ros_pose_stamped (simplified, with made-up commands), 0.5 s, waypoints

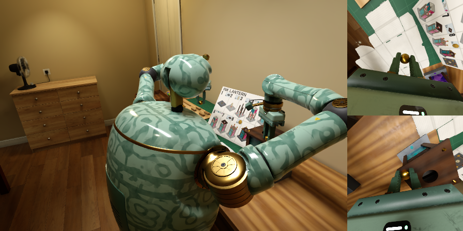R 474 -64 223, -2 0 -100, 44 90 0, 24. L 501 406 244, -1 0 -100, 66 -75 0, 24. Base. Camera -220 -542 660, 45 80 -39, 86 -51 -6
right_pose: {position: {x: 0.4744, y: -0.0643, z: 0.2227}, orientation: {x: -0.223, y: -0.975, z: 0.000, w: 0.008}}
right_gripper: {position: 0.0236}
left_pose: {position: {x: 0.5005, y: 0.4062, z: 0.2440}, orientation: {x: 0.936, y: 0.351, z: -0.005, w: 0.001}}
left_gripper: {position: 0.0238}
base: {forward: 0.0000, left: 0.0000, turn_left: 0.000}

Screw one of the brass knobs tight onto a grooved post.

right_pose: {position: {x: 0.4754, y: -0.0626, z: 0.2227}, orientation: {x: -0.736, y: -0.677, z: 0.006, w: 0.005}}
right_gripper: {position: 0.0153}
left_pose: {position: {x: 0.5005, y: 0.4058, z: 0.2435}, orientation: {x: 0.936, y: 0.351, z: -0.005, w: 0.001}}
left_gripper: {position: 0.0001}
base: {forward: 0.0002, left: -0.0002, turn_left: 0.000}
